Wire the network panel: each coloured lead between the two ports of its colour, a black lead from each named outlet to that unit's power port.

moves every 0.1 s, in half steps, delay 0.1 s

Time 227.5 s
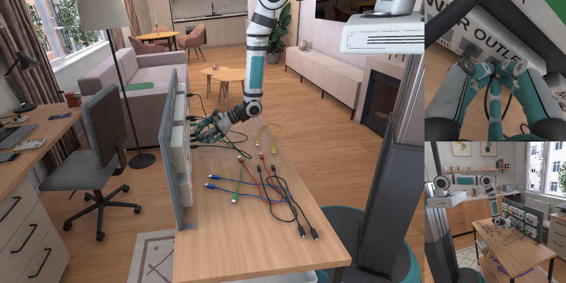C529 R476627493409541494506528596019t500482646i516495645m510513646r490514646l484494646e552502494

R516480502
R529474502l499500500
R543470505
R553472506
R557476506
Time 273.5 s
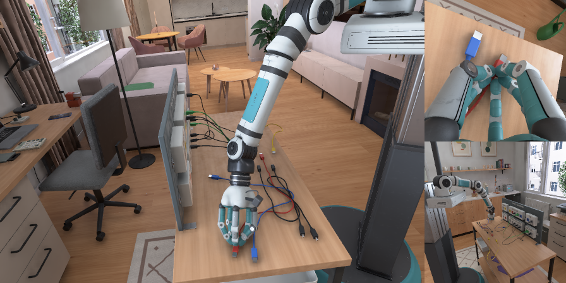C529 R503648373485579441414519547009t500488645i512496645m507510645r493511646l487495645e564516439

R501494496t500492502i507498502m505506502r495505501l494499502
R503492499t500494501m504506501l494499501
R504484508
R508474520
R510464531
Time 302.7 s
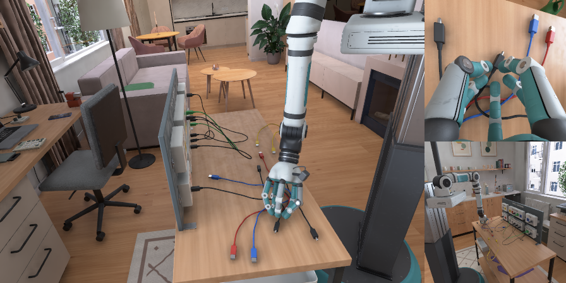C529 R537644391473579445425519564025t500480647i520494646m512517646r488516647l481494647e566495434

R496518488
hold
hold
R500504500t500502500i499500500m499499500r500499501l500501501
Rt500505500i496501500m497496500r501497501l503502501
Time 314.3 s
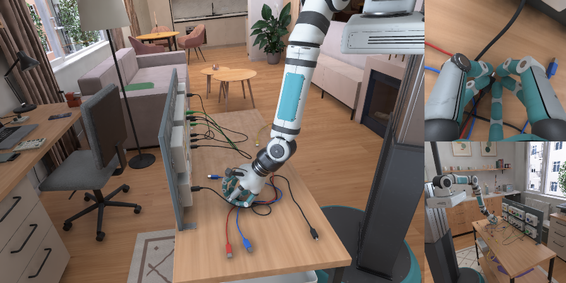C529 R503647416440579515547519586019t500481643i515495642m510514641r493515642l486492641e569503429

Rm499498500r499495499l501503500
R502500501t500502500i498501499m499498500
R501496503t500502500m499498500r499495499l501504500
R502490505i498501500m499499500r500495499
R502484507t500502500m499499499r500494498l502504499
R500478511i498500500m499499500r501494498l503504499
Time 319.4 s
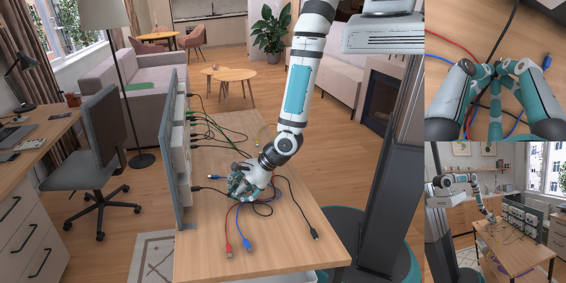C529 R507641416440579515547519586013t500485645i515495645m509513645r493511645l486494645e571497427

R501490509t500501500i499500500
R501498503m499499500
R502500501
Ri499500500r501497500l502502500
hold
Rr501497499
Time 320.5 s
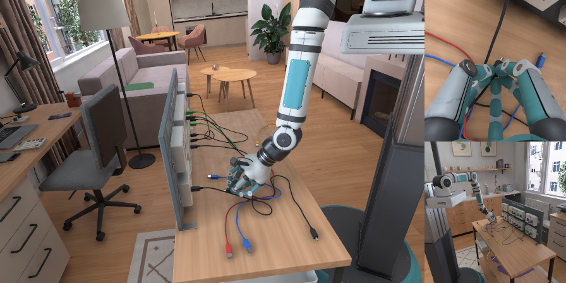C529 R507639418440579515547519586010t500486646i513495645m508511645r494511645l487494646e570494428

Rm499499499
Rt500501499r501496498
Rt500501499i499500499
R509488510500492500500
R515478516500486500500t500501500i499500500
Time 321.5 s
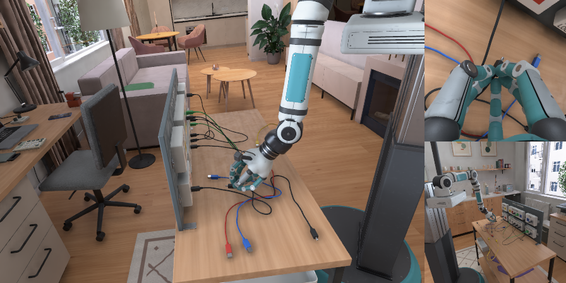C529 R509636420439578511541519589009t500487646i512496645m508510645r494510645l487494646e569489430

R522474516500478500500
R534468519500470500500
R543468516500466500500
R546472513500464500500
R548476509500464500500
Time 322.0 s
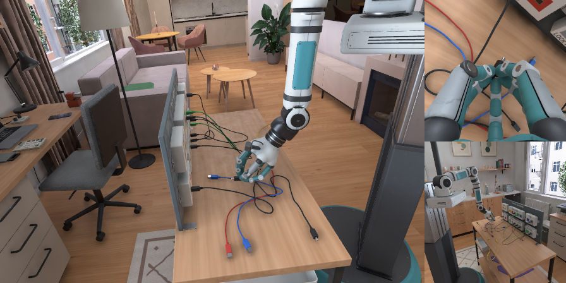C529 R516629423438579498521519596009t500487646i512496645m508510645r494510645l488494646e569480434

R548482503500464500500
R548486498500464500500
R549490494498464499500
R548492490498464499500
R545496487500464500500
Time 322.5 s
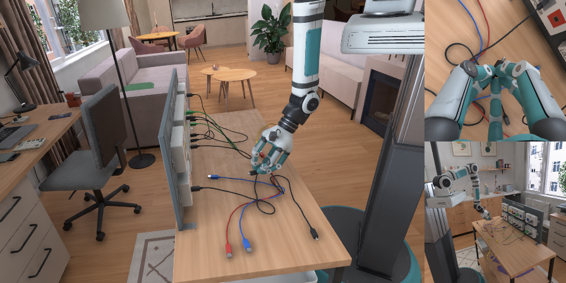C529 R529624422443579477487519597009t500487646i512496645m508510645r494510645l488494646e568474438

R543500482500464500500
R540504476500464500500
R539506474500464500500
R536510472498464499500
R532512469498464499500
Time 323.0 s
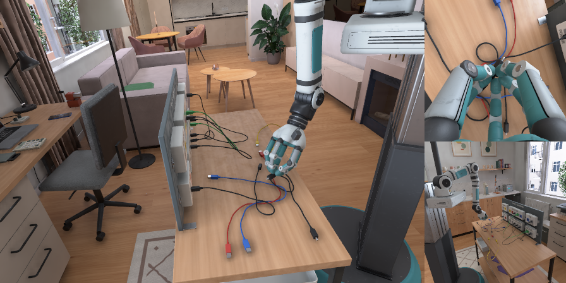C529 R540624416453579460455518587009t500487646i512496645m508510645r494510645l488494646e567474440

R528514463500464500500
R527518461500464500500
R523520460500464500500
R520522456500464500500
R515524452500464500500
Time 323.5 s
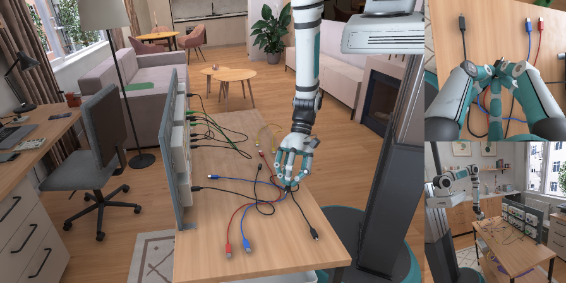C529 R548628405470579446429519567009t500487646i512496645m508510645r494510645l488494646e566478439

R511528451499464497500
R507528451499464497500
R503532450500464500500
R499536444500472500500
R495538443500480500500
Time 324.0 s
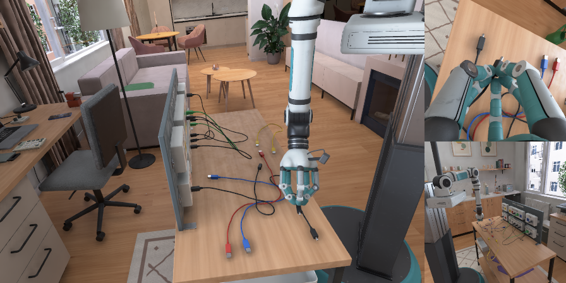C529 R551635391490579439410519540009t500487646i512496645m508510645r494510645l488494646e566486435

R493540449
R492540459
R494536475
R498528489
R499516497
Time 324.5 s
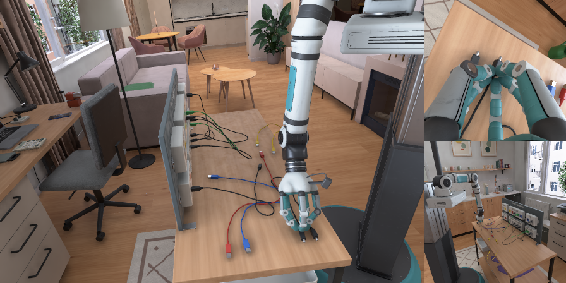C529 R549646378496579439407519531009t500487645i512496645m508510645r494510645l488495646e569498430

hold
R502502501500498500500
hold
hold
R501498498r501497499
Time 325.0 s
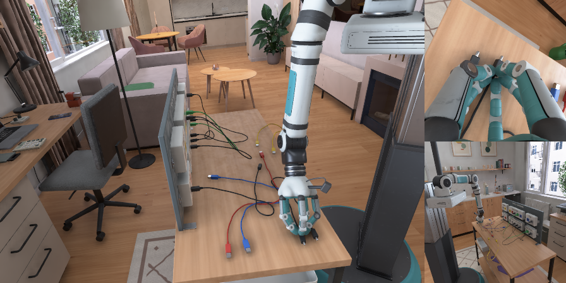C529 R548648378496579439407519531009t500487646i512496645m508510645r494510645l488495646e569500430

Rt500499500i501500500m500501500r499499500l500502499
R501496496t500495500i504499501m502504501r496503500l496500500
R503492499t500493501i507498502m504506502r494506501l493499501
R504484508t500494501r494507501
R503474520r496505501
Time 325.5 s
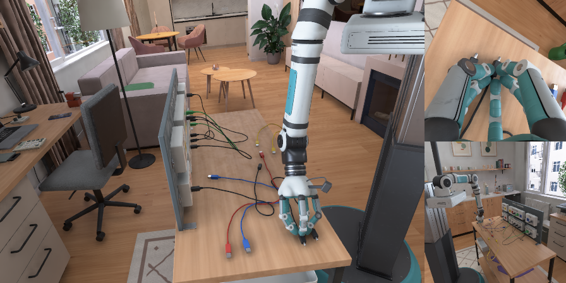C529 R548647377496579439407519531016t500483646i516495646m510513645r491512645l485495646e569499429

R503464533
R504460542t500499500
R504464553
R506472560
R505486540
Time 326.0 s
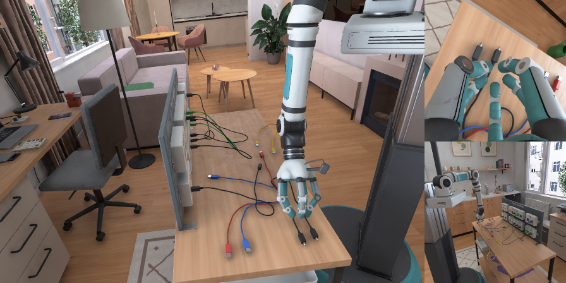C529 R549637386496579439407519531025t500480646i519494647m512516647r488517646l481494647e566488435

R503496514r500499500
R504502501500500500500
R503502499
R504498501500502500500
R512484509501510498500
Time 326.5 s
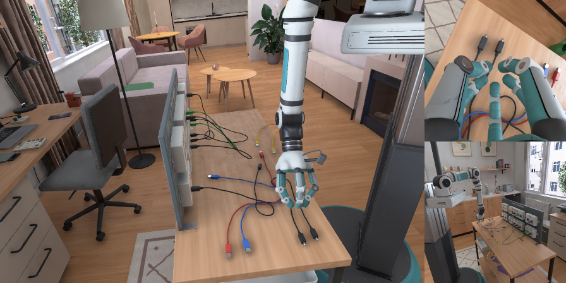C529 R549635391496579439407519531025t500479646i519494647m512516647r487516646l481494647e565486438

R522470515501522496500
R520468522502538494500
R511474528504550495500
R505480532507554498500
R500484536508556501500
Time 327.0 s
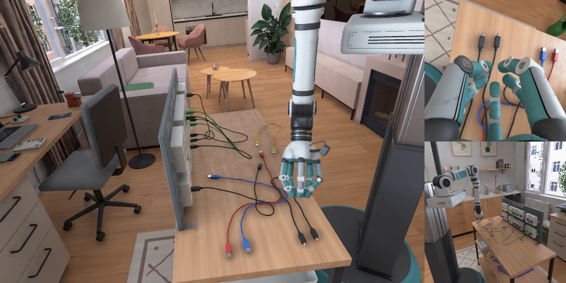C529 R552629396483580443419522555025t500479646i519494647m512516647r488516646l481494647e568478436

R495486538509556505500
R493488542510556508500
R491492543511556510500
R488494545510556512500
R484496543510554514500
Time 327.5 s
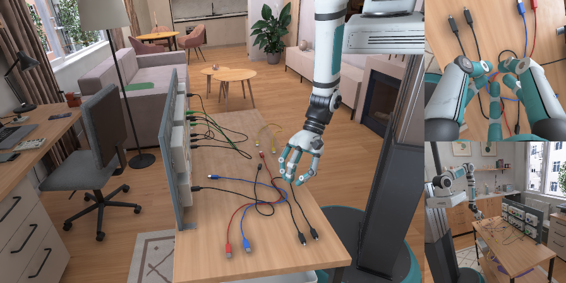C529 R550625407455583466457513590025t500479646i519494647m512516647r488516646l481494647e576472427

R484498543511554517500
R482500543511556517500
R483502541509556516500
R481504540505556517500
R480506537503554516500
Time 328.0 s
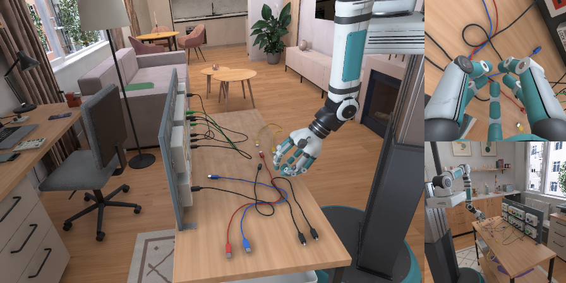C529 R545624420436577502506502600025t500479646i519494647m512516647r488516646l481494647e584475418

R483508536503556516500
R482508532501556515500
R482508532498556512500
R483508530496556511500
R485510531494556511500
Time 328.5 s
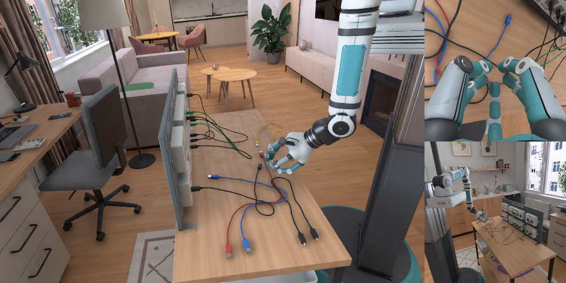C529 R540625431437568537555506583025t500479646i519494647m512516647r488516646l481494647e585482415

R485510529493556508500
R486512527491556507500
R485512524489556507500
R485514522490556505500
R488514521488554504500
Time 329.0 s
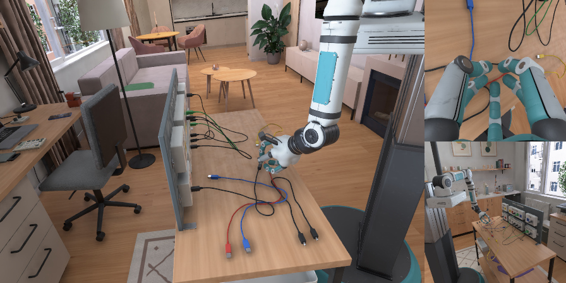C529 R536627438458568561589516543025t500479646i519494647m512516647r488516646l481494647e580487419

R488516521486554503500
R488518521487554502500
R489520517485554499500
R490522516485552501500
R495532515489540500500
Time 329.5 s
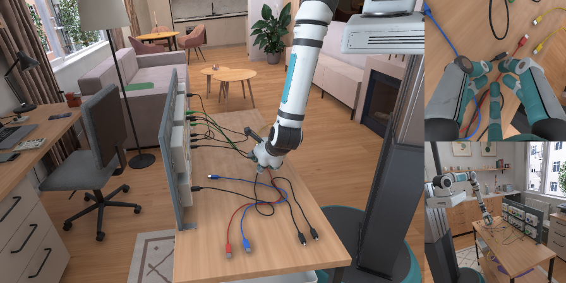C529 R533632444491575566598520491025t500479646i519494647m512516647r488516646l481494647e571492428

R496538511494526500500
R500526506496512499500
R501508503498504499500
hold
hold
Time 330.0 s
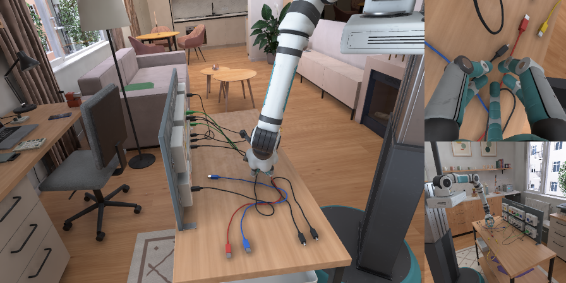C529 R532638446505579562593518469025t500479646i519494647m512516647r488516646l481494647e567498433

R503506516499500502500
R503512533499502502500
R501520543500504500500
R501524543500504500500
R502526535499504502500
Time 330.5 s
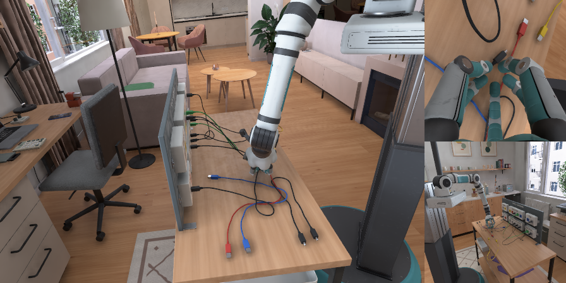C529 R532641452506579561593519467025t500479646i519494647m512516647r488516646l481494647e565499436

R504526525
R503522516
R503516510
R509510505
R512504502
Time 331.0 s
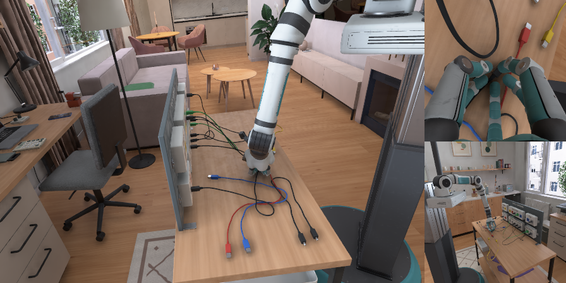C529 R533647458507579561592519465025t500479646i519494647m512516647r488516646l481494647e563504439

R513500500
R512502502
R508506501
R504508501
Rr500501501
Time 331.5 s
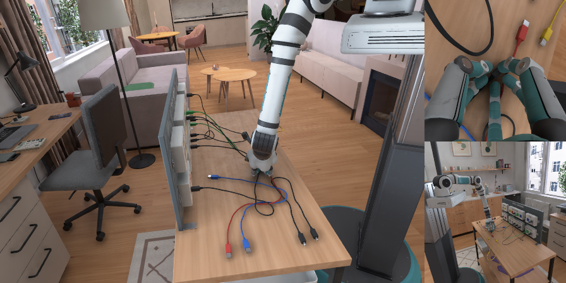C529 R535647458506579561592519465024t500479646i519494647m512516647r488515646l481493646e563504438

Rr499502501
Rt500501500i498501500m499499500r499501501l499502501
Rt500505500i495502500m497496500r501498501l502502501
Rl502502501
Rt500505500i496501500m497496500r501497501l503502501
Rt500503499i495501498m497496498r501497499l503502499
Rt500503498i494502497m497496497r502496498l504503498
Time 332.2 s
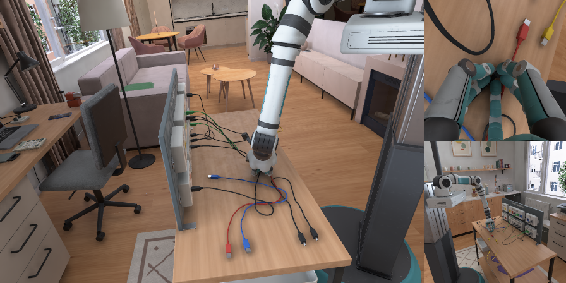C529 R535648458506579561592519465015t500484646i515495647m510513647r491513646l486494646e563504438

Rt500503499m497496498l504503498
R502500501
R502498501t500501500i497501499
R502496501
R502494501t500501499m498497498r501497499l504502498
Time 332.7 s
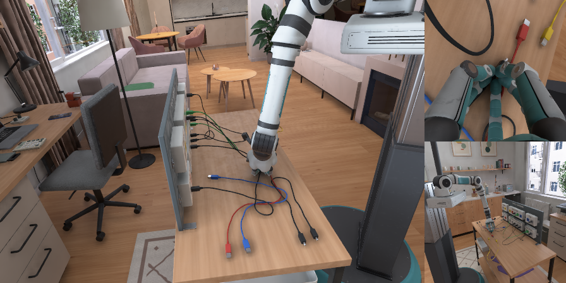C529 R535648458507579561592519465010t500487646i511497645m508510646r493512646l487495646e563504438

R502490501
R502486501
R502482501
R502478501
R502472501
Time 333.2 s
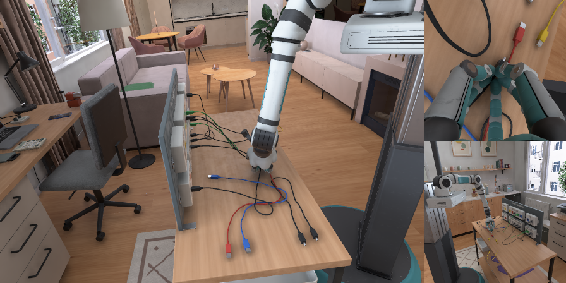C529 R535644458506579561592519465009t500487645i510497645m507510645r493511646l488495646e563501438

R504470501
R502480501t500501500
hold
hold
hold
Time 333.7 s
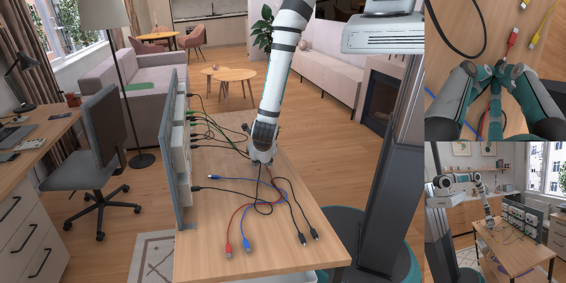C529 R535639458506579561592519465009t500487646i510497645m507510645r493511646l488495646e563495438

R499486485
R494472470
R491472467500486500500
R489476472502472501500
R489480479501466503500
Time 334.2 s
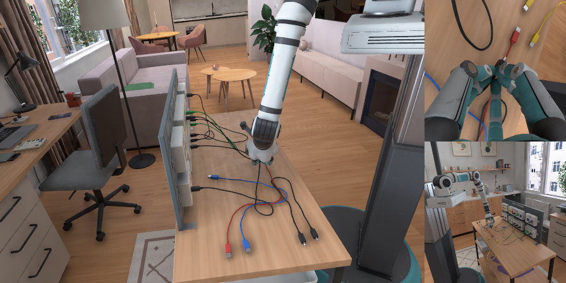C529 R533634452502579562594519472009t500487646i510497645m507510645r493511646l488495646e565492436

R487482483501464503500
R484484486502464501500
R483486488502464501500
R482488491501464503500
R481490493501464503500
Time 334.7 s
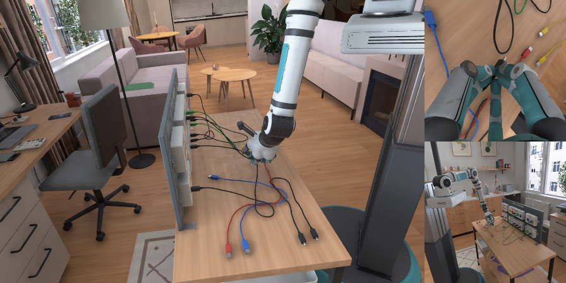C529 R527629448480578560598521505009t500487646i510497645m507510645r493511646l488495646e569486432

R481492493501466503500
R481492495501466503500
R480494497502464501500
R479494499500464500500
R478494501499464502500
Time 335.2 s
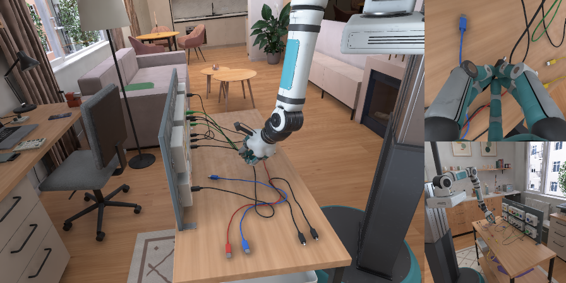C529 R521627446461577551590521538009t500487646i510497645m507510645r493511646l488495646e570482431

R478496503501464503500
R477498504501464503500
R475496504501464503500
R475498506501464503500
R472498507501464503500
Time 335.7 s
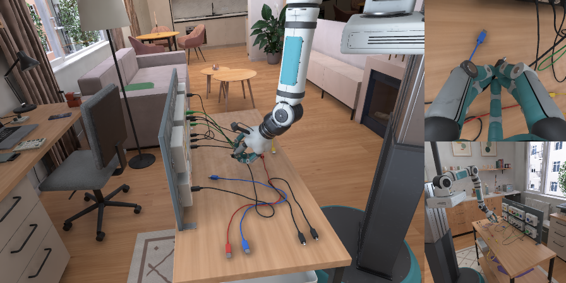C529 R513625446445576535572522566009t500487646i510497645m507510645r493511646l488495646e568480436

R471500509502464501500
R471500509502464501500
R471500511499464502500
R468500512499464502500
R466502511501464503500
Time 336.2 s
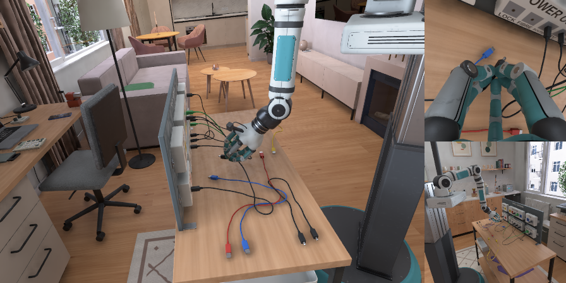C529 R505625448435575516546522586009t500487646i510497645m507510645r493511646l488495646e563479445

R465504513501464503500
R463504514499464502500
R460504517500464500500
R455504518502470501500
R451506516501476503500
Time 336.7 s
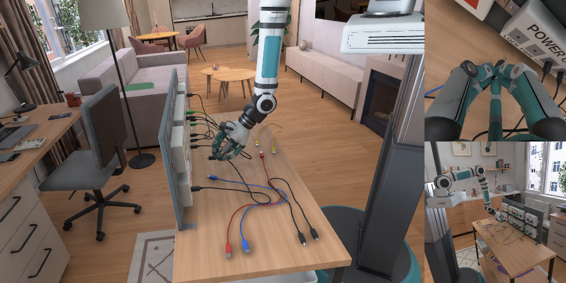C529 R493626451433574495515521597009t500487646i510497645m507510645r493511646l488494646e557481459

R455506513499486502500
R462504512
R478502507
hold
hold
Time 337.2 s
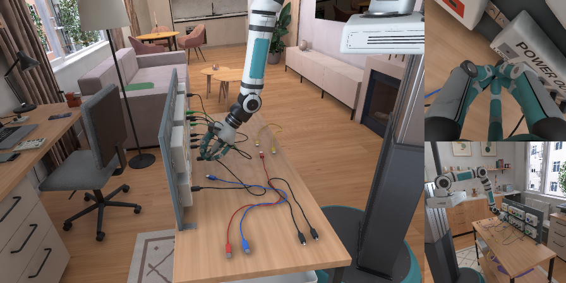C529 R483627454433574489507521598009t500487646i510497645m507510645r493511646l488494646e554484466

hold
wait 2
R498500499
R494500500501498498500
R491502501
R489500500500498500500
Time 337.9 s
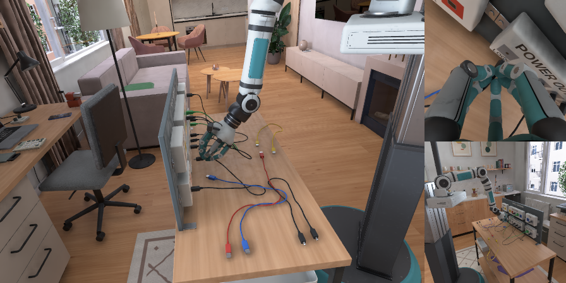C529 R482627454434574489506520598009t500487646i510497645m507510645r493511646l488494646e554484466

R491502501500498500500
R493506502
R496508501
R496506501
R496504501
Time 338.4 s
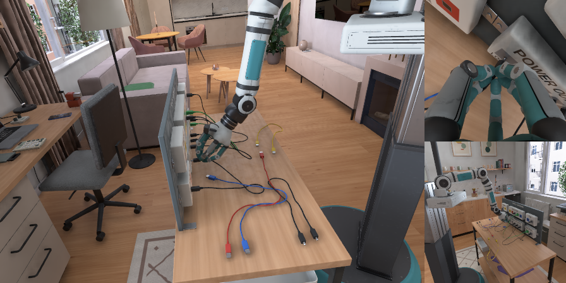C529 R480628454434574488505520598009t500487646i510497645m507510645r493511646l488494646e554486467

R492502499
R492500499
Rr502497498
Rl503502498
hold
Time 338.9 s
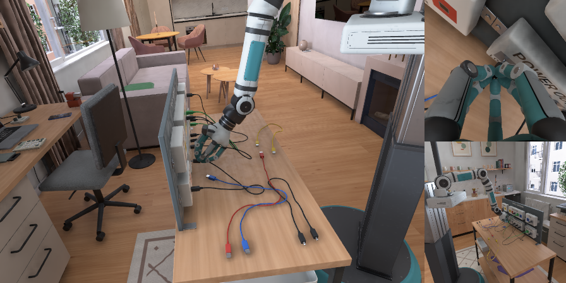C529 R478629454434574488505520598010t500487646i510497645m507510645r492511646l488495646e554487467

hold
hold
hold
hold
hold
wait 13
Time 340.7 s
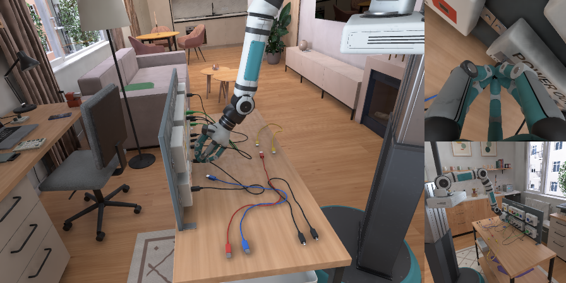C529 R478629454434574488505520598010t500487646i510497645m507510645r492511646l488495646e554487467

hold
hold
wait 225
R502498501
R501496503
R499496502
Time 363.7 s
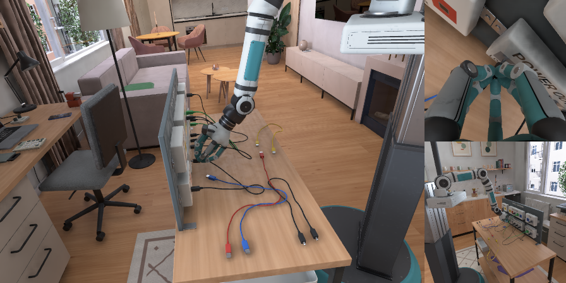C529 R478629454434574488505520598010t500487646i510497645m507510645r492511646l488495645e554487467

R499496502
hold
R498500499
hold
hold
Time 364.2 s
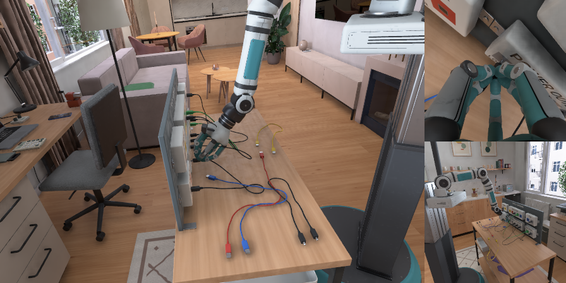C529 R478628454434574488505520598010t500487646i510497645m507510645r492512646l488495645e554486467

R499500502
hold
hold
hold
hold
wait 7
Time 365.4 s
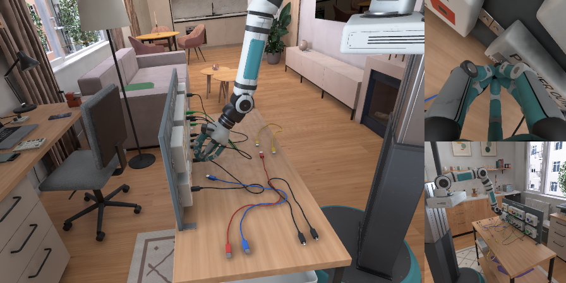C529 R478628454434574488505520598010t500487646i510497645m507510645r492512646l488495646e554486467

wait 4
R500502500498502512500
R503502499496506524500
R503502499496508528500
R502500501496508528500
R500502500496508528500
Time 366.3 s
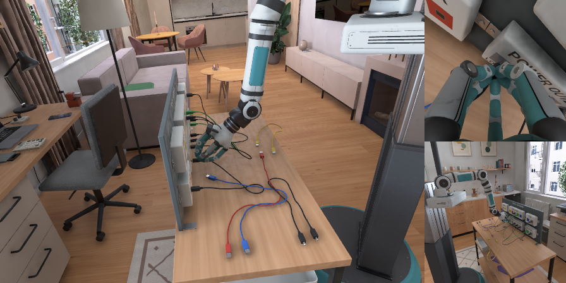C529 R478628454423563490506523597010t500487646i510497645m507510645r492512646l488495646e554490466

R500502500497508531500
R497502501497508531500
R497502501496506528500
R494500500498504518500
R491498501499502508500
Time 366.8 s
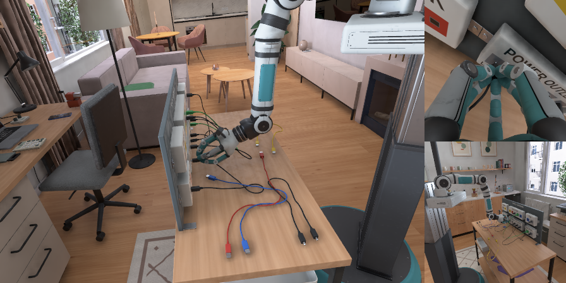C529 R479628454410543493506528596010t500487646i510497645m507510645r493512646l487495646e554501463

R487496500
R483496500
R479496499
R477496500
R473496499
